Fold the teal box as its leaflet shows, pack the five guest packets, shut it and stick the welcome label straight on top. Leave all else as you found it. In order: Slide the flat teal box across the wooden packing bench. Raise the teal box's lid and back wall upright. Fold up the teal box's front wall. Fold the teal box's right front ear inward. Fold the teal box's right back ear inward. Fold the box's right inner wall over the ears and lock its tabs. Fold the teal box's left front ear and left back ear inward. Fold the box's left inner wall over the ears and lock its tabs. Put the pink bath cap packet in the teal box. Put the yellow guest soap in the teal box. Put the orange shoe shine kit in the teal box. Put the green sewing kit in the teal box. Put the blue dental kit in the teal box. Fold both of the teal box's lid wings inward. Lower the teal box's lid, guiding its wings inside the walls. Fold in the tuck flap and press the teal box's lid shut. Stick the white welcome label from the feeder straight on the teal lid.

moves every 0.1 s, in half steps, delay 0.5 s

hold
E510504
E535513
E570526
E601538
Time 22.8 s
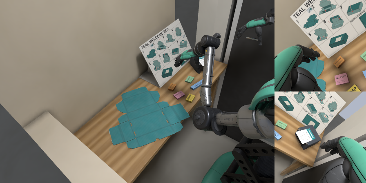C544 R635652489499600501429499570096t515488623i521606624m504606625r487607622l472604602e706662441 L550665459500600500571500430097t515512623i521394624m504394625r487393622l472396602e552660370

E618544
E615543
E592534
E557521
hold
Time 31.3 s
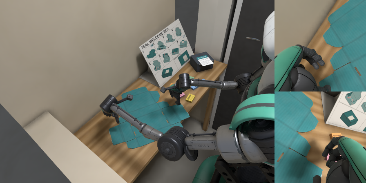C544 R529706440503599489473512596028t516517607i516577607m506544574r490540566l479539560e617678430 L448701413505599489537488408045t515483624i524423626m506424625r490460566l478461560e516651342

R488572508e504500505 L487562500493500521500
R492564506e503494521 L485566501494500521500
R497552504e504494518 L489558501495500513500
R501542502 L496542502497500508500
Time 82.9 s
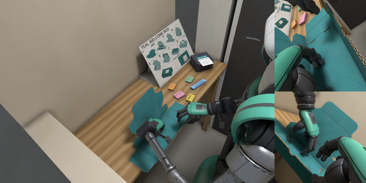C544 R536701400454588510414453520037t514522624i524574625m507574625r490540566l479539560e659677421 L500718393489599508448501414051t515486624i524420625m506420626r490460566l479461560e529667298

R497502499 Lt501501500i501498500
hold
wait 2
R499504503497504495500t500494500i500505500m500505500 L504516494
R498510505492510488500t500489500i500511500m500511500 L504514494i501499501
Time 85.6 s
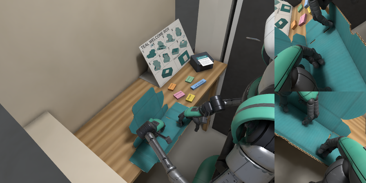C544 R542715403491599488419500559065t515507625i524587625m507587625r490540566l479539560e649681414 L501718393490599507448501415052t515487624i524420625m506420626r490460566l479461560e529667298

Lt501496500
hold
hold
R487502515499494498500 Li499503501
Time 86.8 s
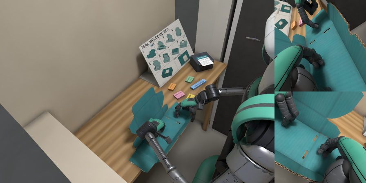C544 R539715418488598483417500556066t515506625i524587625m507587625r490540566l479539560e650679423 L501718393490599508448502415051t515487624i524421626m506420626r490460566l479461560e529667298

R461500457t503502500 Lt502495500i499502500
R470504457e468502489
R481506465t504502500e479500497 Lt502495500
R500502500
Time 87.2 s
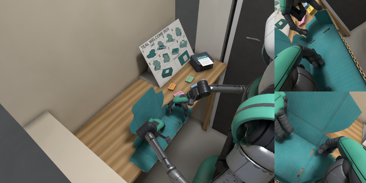C544 R529711420488598483417500556066t513506624i524587625m507587625r490540566l479539560e640680426 L501718393490599508448502415051t515486624i524421626m506420626r490460566l479461560e529667298

R519500533t503500500
R535500554t502499500 Lt503495500
R543502555
R544506558496496502500t499498500 Li499502500
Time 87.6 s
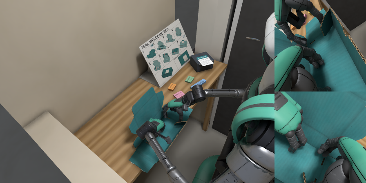C544 R522710412488598483417500556064t514508624i524587625m507587625r490540566l479539560e631682422 L501718393490599508448501415051t515486624i524421626m506420626r490460566l479461560e529667298

R541508565495492503500t498499500
R538508573491488504500
R529506577489486505500
R512506579489486505500 Li499503500
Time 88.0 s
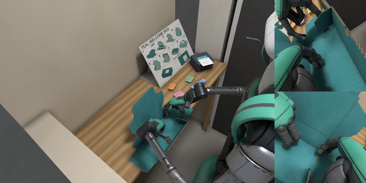C544 R527710418488598483417500556064t517508624i524587625m507587625r490540566l479539560e635681425 L501718393490599507448501415051t515486624i524420626m506420626r490460566l479461560e529667298

R491506576491490504500
R464506567495494503500
R444508550
R442512509498500501500
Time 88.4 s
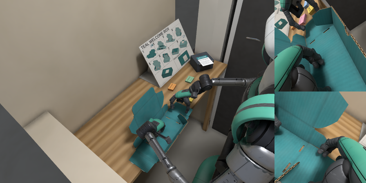C544 R535711431487597478414500551065t516507624i524587625m507587625r490540566l479539560e646677433 L501718393490599507448501415051t515486624i524420625m506420626r490460566l479461560e529667298

R456514470496500502500
R482510451496500502500 Lt503495500
R507502445496502502500
R521494443500504500500
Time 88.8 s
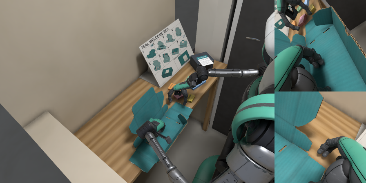C544 R532712445486595472411500545065t515507624i524587625m507587625r490540566l479539560e647672443 L501718393490599507448501415051t515486624i524420625m506420626r490460566l479461560e529667298

R525490441505508497500
R512488434511512495500 Li499503500
R495490431513514491500
R475494436510512493500 Li499503500
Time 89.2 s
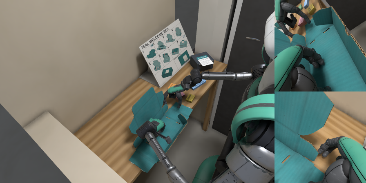C544 R525714439485594470411500545065t515507624i524587625m507587625r490540566l479539560e639674441 L501718393490599507448501415051t515486624i524420625m506420626r490460566l479461560e529667298

R462498445506506495500i501499500e451514468
R455502458
R460502473 Li499504500
R490502498i501501501
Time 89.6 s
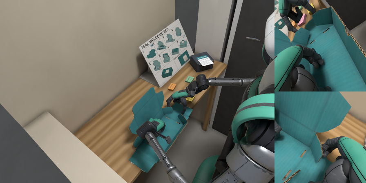C544 R529712425485596477415500552065t515507624i523587625m507587625r490540566l479539560e642678431 L501718393490599507448501415051t515486625i524421625m506420626r490460566l479461560e529667298

R523500524 Lt504495500
R544496543
R546490549
R540484549
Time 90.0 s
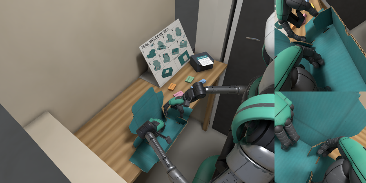C544 R523712417487597480416500555065t515507624i523585625m507587625r490540566l479539560e635680427 L501718393490599507448501415051t515486625i524420625m506420626r490460566l479461560e529667298

R533480544i500500499
R519486529 Lt503496499
hold
hold
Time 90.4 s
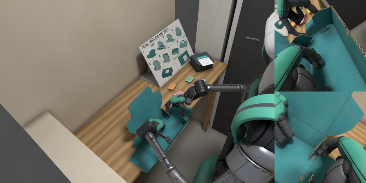C544 R528711422487597480416500554065t515507624i524587626m507587625r490540566l479539560e637680428 L501718393490599507448501415051t515485625i524420625m506420626r490460566l479461560e529667298

Lt503496500
hold
R493504517500500496500t500506500i500494500m500494500 L498516496i499504501
R482506545500502487500t500512500i500488500m500489500 L498510496
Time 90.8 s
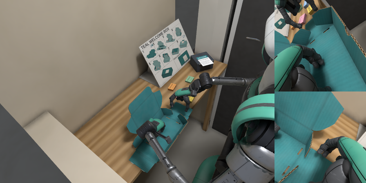C544 R534708429487597480416500554065t515507624i524587625m507587625r490540566l479539560e645677433 L501718393490599507448501415050t515485624i524421625m506420626r490460566l479461560e529667298

R473514562501502479500m500488500 L498504496t502497501
R471526563504502476500t500509499i499495500m500496499r500500499l500500499 L498498496t501500501i500503500
R479538544505500478500t500499500m500499500r499500500l499500500 L498496496t498503500
R490542521503502483500t500501500i500499500m500499500r499500500 Lt497504500
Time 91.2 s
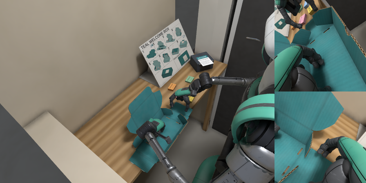C544 R534708429487597480416500554065t515507624i524587625m507587625r490540566l479539560e645677433 L501718393490599507448501415050t515485624i524421625m506420626r490460566l479461560e529667298

R501536502502502490500t501514498i500492499m500491499r500500499l500500499 L502496499i501498500
R509518491t500501500i500499500m500498500r501500500l501500500 Li501497500
R515506486t500507499i500496500m500496500l501500499
R520502486t499493501i500503501m500504501r500500501l500500501
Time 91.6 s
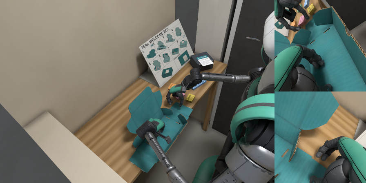C544 R529713441502598482418512556042t515519624i523576625m507577625r490540566l479539559e633676438 L500718393490599506448500415046t518483625i523424626m506420626r490460566l479461560e529667297

R520504486
R520504486m500504501
R518490487i500501500 L500504500
R515466490501500502500m499501501 L501510497500504500500
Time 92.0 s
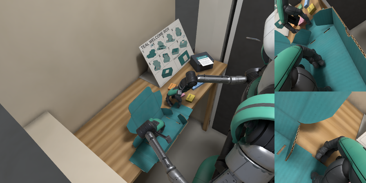C544 R530717441506598482419515556032t515525624i523572625m507572624r490540565l479539559e632677437 L501718393490599506448500415050t515486625i524422626m506420626r490460566l479461560e529667297

R520454490502500513500l501500500 L503514496500506500500
R533464486504498527500m500499500e573488504 L505518496500508500500i500499500
R547482482506496535500 L505520496
R550490480506496539500 L505520496498504501500
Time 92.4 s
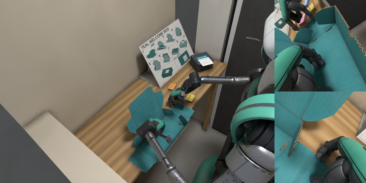C544 R533717438506598483419515556040t515520624i524574626m507575625r490540566l478539560e635677436 L501718393490599506448500414050t515486625i524421626m506420626r490460566l479461560e529667297

R550494480507498541500m500499500
R549496478507498541500
R549496478507498541500 Lt500499500i502498500
R548496479507496541500
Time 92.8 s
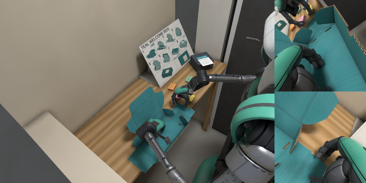C544 R538710436494599485417504556041t515519624i524574626m506576626r490540566l479539560e643676437 L501718393490599508445501416051t515486625i523422625m506420626r490460566l479461560e529667298

R546498480508496539500 Li502498500
R538500481507498532500 Lt500499500
R525502488504498522500 Li502498501
R511502495 Lt500498500i503498501
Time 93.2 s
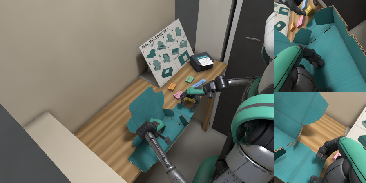C544 R547708432467594489419478554040t515519624i524574626m506574625r490540566l479539560e666670433 L501718393490599508445501417051t515486625i522422625m506420626r490460566l479461560e529667298

Li503498501
hold
hold
R498524501
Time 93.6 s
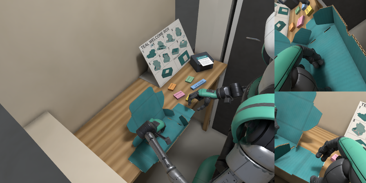C544 R555707428446584492426457551040t515519624i524574626m506574625r490540566l479539560e682663419 L501718393489599508445500417051t515486624i523421625m506420626r490460566l479461560e529667298

R496550502 Li502497501
R493564504
R487558506
R476538514 Lt499498500i502497500
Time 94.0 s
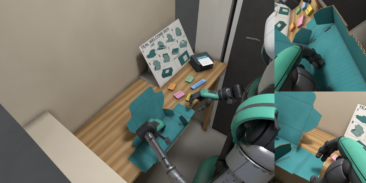C544 R555707428444582492426454550040t515519624i524574626m506574625r490540566l479539560e684662414 L501718393490599508445501417051t515486624i524421625m506420626r490460566l479461560e529667298

R469516522
R466496526 L505520496
R468484520
R472458511502502499500
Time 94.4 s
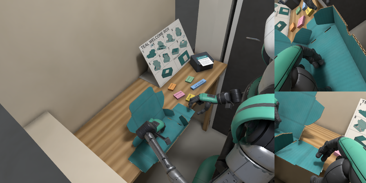C544 R555717428443582492426454550040t515519624i524574626m506574625r490540566l479539560e681665411 L501718393490599508445501417051t515486624i524421626m506420626r490460566l479461560e529667298

R478434500504504498500t501503500e497498526
R478424486508504498500t502503500i500499500m500499500
R476424478513502498500t502508499i500496499m500497499r500500499l500500499 Li502498501
R471430468515502499500t502514498i500494499m500494498r500500497l500500497
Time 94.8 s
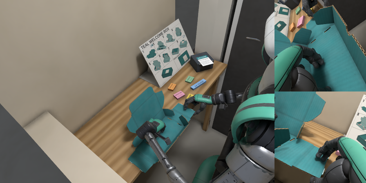C544 R549720432444582492426454550042t514517624i524574626m506574625r490540566l479539560e676669414 L501718393490599508445501417051t515486624i524420625m506420626r490460566l479461560e529667298

R468434462517502503500t502517498i499493499m500493498 Li502499501
R465442455518502505500r500500497
R462450450519504506500t503511499i499500500m499496499r500500497l501501497e466524443
R460462446517504507500t504506499i500503500m499498499e465522433
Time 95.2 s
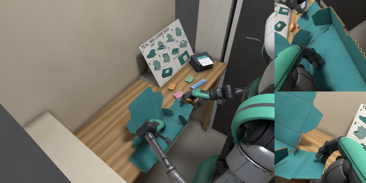C544 R545708431444583496427453550044t514515624i524574626m506574625r490540566l479539560e675669419 L501718393490599508445501417051t514486624i524420625m506420626r490460566l479461560e529667298

R460472446514506506500t504503500i501504501m499499500r500500497e465516428 Lt501498500
R461478448513506505500t505502500i501504501m499500500r500501498l500500498e462514450 Li501500500
R461492448513504500500t502494501i501505501m500503501r500500504l499500503e456518484
R458508456506502490500t502493501l500500503e444524509
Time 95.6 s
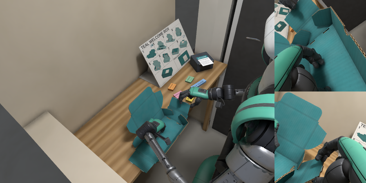C544 R539696423443582507428446544032t511522624i523567624m507572625r490540563l479539557e671672413 L501718393490599509445501417051t514486624i524420626m506420626r490460566l479461560e529667298

R460520464497502477500t502493501l500500503e431526523
R465526475490502467500t503494501r500500502l500500502e422524532 Li501500501
R471530483488504461500r500500502e419520535
R478530491485504461500t504495501e418514538 Li501500501
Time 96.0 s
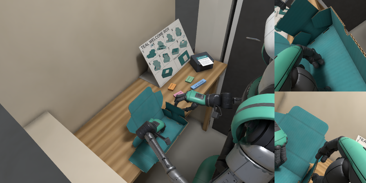C544 R531690413440578518432439540032t514524624i523571625m507571625r490540560l479540554e663676401 L501718393490599509444501417051t515486624i524420625m506420626r490460566l479461560e529667298

R481528494485506461500l500499501e419508540 Lt502498501
R486526498483506461500l501499501e421504543
R489524501484506463500e425498542 Li501500500
R492520502484504468500t504493500e438494537 Lt502498500i501500500
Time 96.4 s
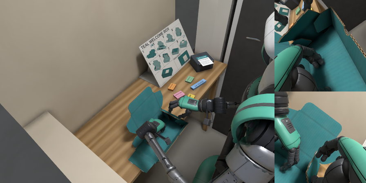C544 R524695406457589517422454543039t514520624i524574626m507574625r490540565l478540558e646682406 L501718393490599508444501417051t514486624i524420625m506420626r490460566l479461560e529667298

R494518501488502475500t504492500e452492530
R496512500493502486500e473496518
Rt503493501
Lt503498500
